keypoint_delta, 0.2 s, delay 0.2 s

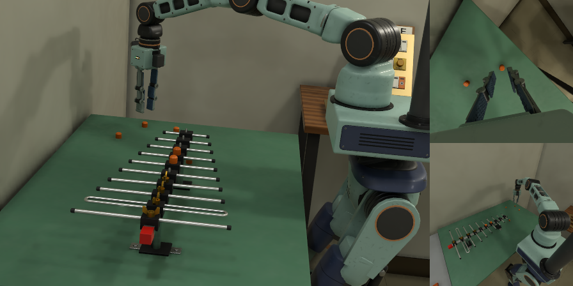R -168 584 1990, -2 100 2, 62 0 79, 34. Base. Camera 658, 3 33 94, 100 -8 0

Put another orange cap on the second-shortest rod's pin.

R500548501 B500500500
